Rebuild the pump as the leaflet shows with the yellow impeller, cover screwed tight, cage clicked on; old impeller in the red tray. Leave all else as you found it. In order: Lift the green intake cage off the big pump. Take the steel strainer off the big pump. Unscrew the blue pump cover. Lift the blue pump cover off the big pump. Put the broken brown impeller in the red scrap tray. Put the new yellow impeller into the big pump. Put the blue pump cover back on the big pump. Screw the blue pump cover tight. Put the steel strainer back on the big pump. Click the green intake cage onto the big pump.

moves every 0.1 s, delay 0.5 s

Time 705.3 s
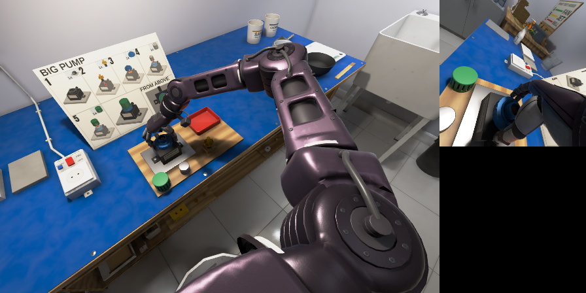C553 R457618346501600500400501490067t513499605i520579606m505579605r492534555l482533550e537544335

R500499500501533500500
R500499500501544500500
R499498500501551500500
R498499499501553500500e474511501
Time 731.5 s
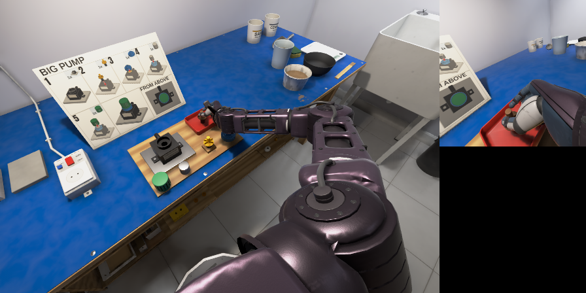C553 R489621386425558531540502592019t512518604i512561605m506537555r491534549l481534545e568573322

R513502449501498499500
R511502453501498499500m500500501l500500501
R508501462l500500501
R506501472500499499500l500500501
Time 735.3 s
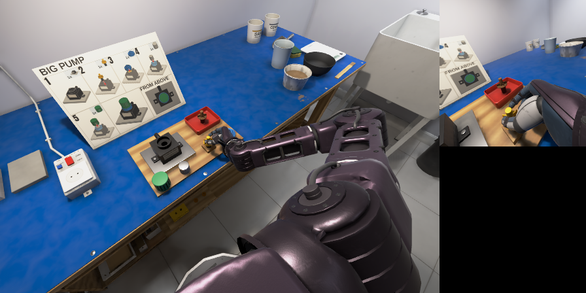C553 R496623355426560529537500593008t513524604i513553606m505536562r492534556l482533550e580571316

Rt501510497i502490496m500500497r500500497l501500498
R499494499t501512496i502490496
R499483499m500500497r500500498l501500498
R496472499500498500500t501511497m500500497r500500498
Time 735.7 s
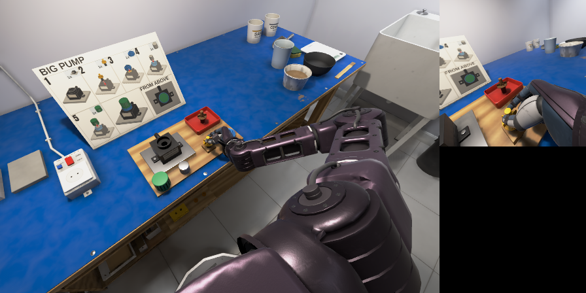C553 R496623355426560529537500593004t513526605i513548606m505536562r492534556l482533550e580571316

R489464498501494500500r500500498l500500498
R479461496500490500500
R470458495500487500500t502510498m500500497r500500498l500500498
R461464493500486500500
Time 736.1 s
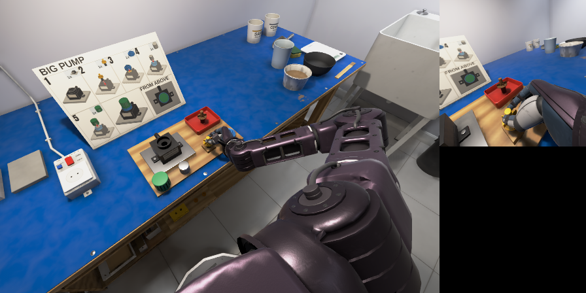C553 R496622354426560529537500593003t512527604i514547606m505537560r492534553l483533548e580569316

R452478490500486500500
R448490490500486500500m500500498r500501498l500501498e467513517
R449498490500487500500e465512516
R457503491501490500500e469512512
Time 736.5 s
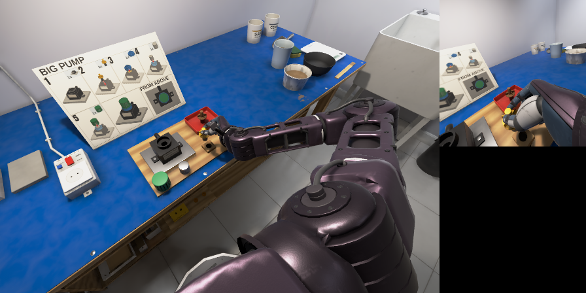C553 R490607353423560522527500596003t512527604i514548606m505537557r492533551l482533546e580564318

R470508493501493500500t503511497m500501499r500501499l500501499
R482508496500496500500
R493506498
R499503499
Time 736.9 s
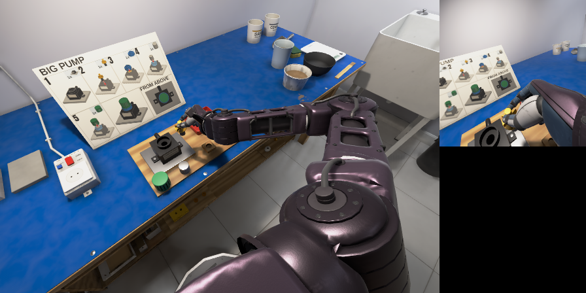C553 R467599349420560504505500600003t512527605i514548606m506537554r492534549l482534544e568569324

Rt501511497r499501499
hold
hold
R500507500499500500500
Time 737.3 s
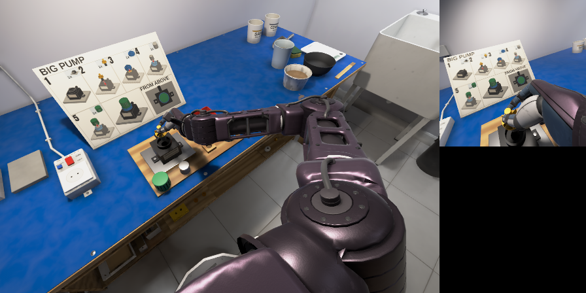C553 R459602347420561498498500600003t513527605i514548606m506538553r492535548l482535543e561572326

R501513500497500500500
R501516500
R500515499
R500515499
